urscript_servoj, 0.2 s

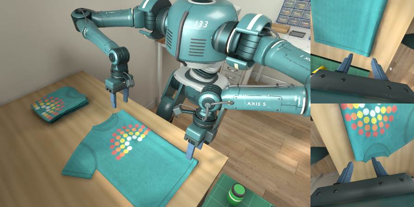R joints 90 46 -104 130 -107 79 -5, 354 -147 867, 14 0 -99, 99 3 14, 55. L joints 98 63 -114 133 73 -73 -17, 352 232 866, 15 0 -99, -99 -1 -15, 55. Torso joints 362. Base. Camera 724 386 1390, -57 -51 -64, -66 75 0
servoj([1.5734, 0.8024, -1.8200, 2.2704, -1.8717, 1.3713, -0.0881]) # right
rq_move(128) # right
servoj([1.7034, 1.1073, -1.9818, 2.3244, 1.2654, -1.2712, -0.2955]) # left
rq_move(128) # left
set_torso([0.362])
set_base([0.000, 0.000, 0.0000])

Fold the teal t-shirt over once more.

servoj([1.5969, 0.7754, -1.8069, 2.1428, -1.7638, 1.3583, -0.2067]) # right
servoj([1.7157, 1.0515, -1.9519, 2.1969, 1.3861, -1.2846, -0.3927]) # left
set_torso([0.363])
